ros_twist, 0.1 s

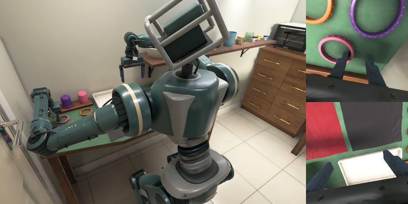R 414 43 966, 0 0 -100, 0 100 0, 110. L 518 493 759, 29 1 -96, -2 100 0, 39. Base. Camera -388 380 1374, 72 -42 -55, -49 -87 2

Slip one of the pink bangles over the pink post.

right_twist: {linear: {x: 0.000, y: 0.000, z: 0.000}, angular: {x: 0.00, y: 0.00, z: 0.00}}
right_gripper: {position: 0.110}
left_twist: {linear: {x: 0.000, y: 0.000, z: 0.000}, angular: {x: 0.00, y: 0.00, z: 0.00}}
left_gripper: {position: 0.035}
cmd_vel: {linear: {x: 0.000, y: 0.000}, angular: {z: 0.00}}
